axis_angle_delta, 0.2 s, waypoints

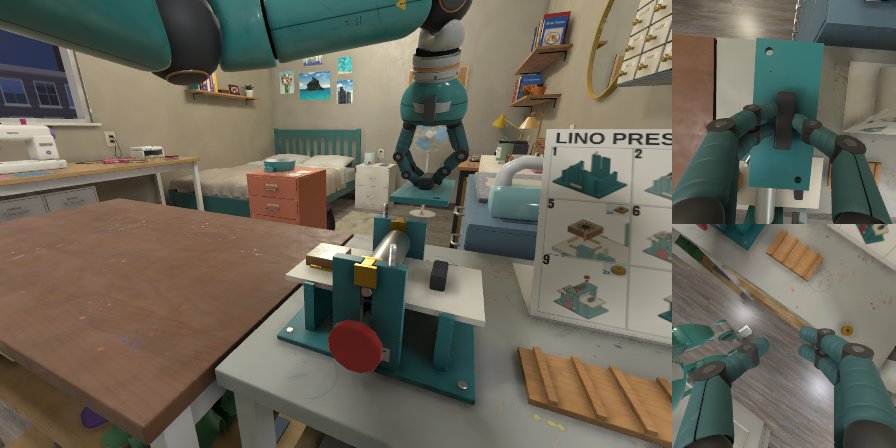R 376 -161 216, 21 37 -91, 87 -50 0, 32, tips 0 -25 145, 12 24 147, -12 24 147. L 611 300 194, 31 14 -94, 39 -92 -1, 13, tips 0 16 144, 12 -14 146, -12 -15 145. Base. Head 46 19. Camera 173 67 268, 66 68 -32, 72 -70 0

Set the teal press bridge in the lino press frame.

right position: 0.0 0.0 0.0; gripper: 3.2; thumb: 0.0 0.0 0.0; index: 0.0 0.0 0.0; middle: 0.0 0.0 0.0
left position: -5.5 -1.1 0.9; rotation: 0.49 0.87 0.00 0.4; gripper: 0.0; thumb: 0.0 -3.2 -1.9; index: 0.0 3.0 -1.6; middle: 0.0 2.4 -1.2
base: 0.0 0.0 0.0
head: -0.1 0.0
